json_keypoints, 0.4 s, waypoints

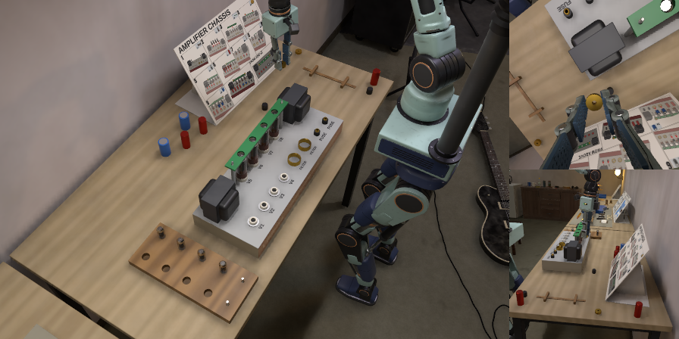R 482 39 1052, -7 -3 -100, 27 96 -5, 25. Base. Camera -79 1118 2040, 32 -52 -79, -85 -52 0
{"arm": {"points": [490.6, 42.8, 1172.1, 475.8, 17.2, 1053.7, 487.7, 60.2, 1051.3]}, "base": [0.0, 0.0, 0.000]}

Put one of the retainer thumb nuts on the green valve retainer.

{"arm": {"points": [445.3, 129.1, 1178.8, 435.1, 104.6, 1060.6, 426.4, 136.6, 1059.4]}, "base": [0.0, 0.1, 0.000]}
